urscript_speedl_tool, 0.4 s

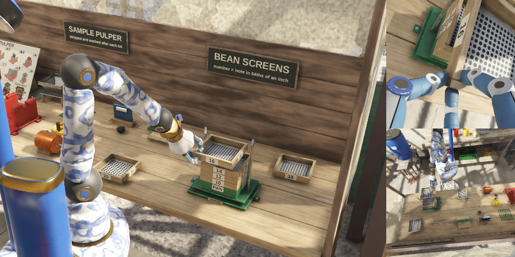R 28 846 1384, 43 78 46, 82 -12 -56, 12, tips 0 -12 145, 13 8 146, -12 8 146. Base. Camera 1859, 1 47 88, 100 -3 0

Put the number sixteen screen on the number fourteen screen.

speedl(in_tool([0.065, -0.029, 0.137, 0.00, 0.00, 0.00]), a=5)
rq_move(255)
set_thumb([0.000, -0.001, 0.003])
set_index([0.000, 0.000, 0.000])
set_middle([0.000, 0.000, 0.000])
set_base([0.000, 0.000, 0.000])
